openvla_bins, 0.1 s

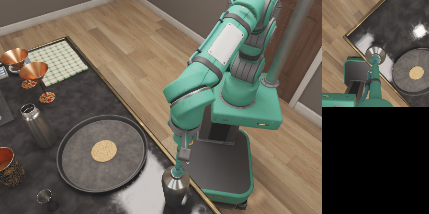R 47 187 716, -3 69 73, -100 4 -8, 0. Camera 857, 0 -66 -75

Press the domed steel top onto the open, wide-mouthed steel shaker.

128 126 128 123 123 127 0
